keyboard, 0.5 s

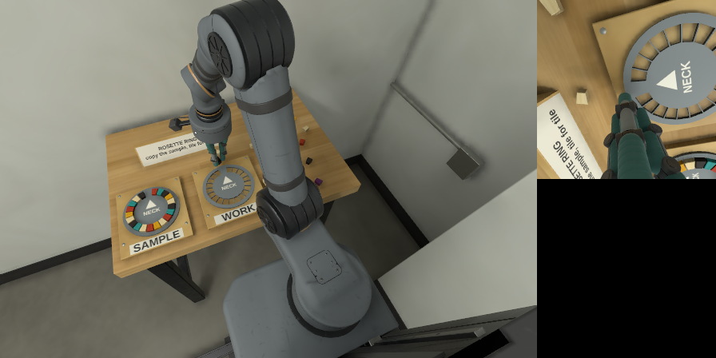R -156 618 497, -8 99 10, 75 12 -65, 17. Base. Head -22 56. Camera 681, 0 83 56, 100 0 0

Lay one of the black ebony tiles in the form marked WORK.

> a6 f8 s19 e7 j2 x6
